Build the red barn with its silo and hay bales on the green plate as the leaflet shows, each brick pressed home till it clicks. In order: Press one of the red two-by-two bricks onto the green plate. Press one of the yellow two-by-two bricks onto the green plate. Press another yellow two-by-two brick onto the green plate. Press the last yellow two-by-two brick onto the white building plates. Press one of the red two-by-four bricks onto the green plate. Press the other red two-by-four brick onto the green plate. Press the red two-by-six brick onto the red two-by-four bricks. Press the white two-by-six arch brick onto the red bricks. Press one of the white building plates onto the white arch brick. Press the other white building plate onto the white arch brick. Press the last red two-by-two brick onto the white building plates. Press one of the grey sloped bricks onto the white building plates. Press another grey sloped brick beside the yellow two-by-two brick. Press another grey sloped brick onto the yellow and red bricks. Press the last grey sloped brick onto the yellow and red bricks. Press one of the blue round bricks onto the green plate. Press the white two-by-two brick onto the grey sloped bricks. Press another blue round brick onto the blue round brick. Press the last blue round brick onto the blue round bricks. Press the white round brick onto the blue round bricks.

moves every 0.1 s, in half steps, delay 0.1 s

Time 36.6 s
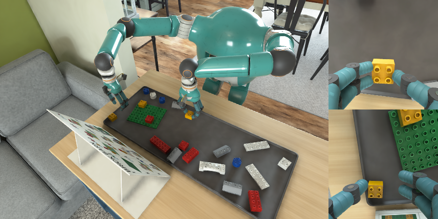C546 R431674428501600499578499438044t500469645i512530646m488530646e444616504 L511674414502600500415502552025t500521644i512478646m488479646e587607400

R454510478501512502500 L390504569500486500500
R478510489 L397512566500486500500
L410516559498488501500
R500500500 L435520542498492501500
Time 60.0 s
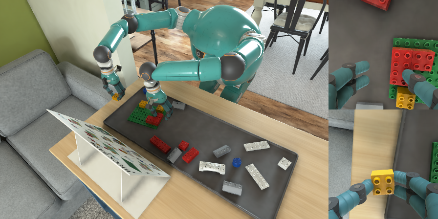C546 R427677447500600500591500458025t500479645i512520646m488521646e446619520 L483678416512599494411514542048t500537648i512472647m488472647e548610402

L502524499t500494498
L502530499t500495499
L504532498t500496499
L507536497
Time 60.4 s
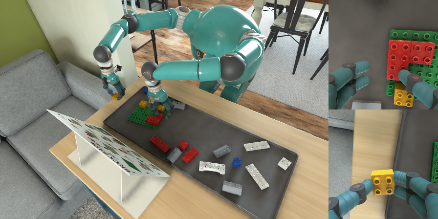C546 R427676448500600500591500458025t500479645i512520646m488521646e446619520 L483681418511599494410512542041t500530645i512472647m488472647e548611402

L509536496
L511532495
L513520495t500502503
L513508495
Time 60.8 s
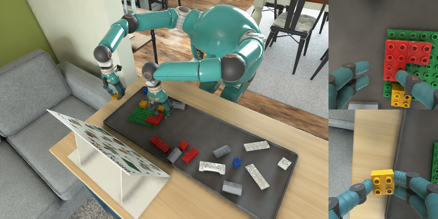C546 R427677448500600500591500458025t500479645i512520646m488521646e446619520 L482681419509599495410510542037t500527643i512472647m488472647e549612401

L509492496t500502503
L507476497
L504462498e499476509
L500456500t500498500
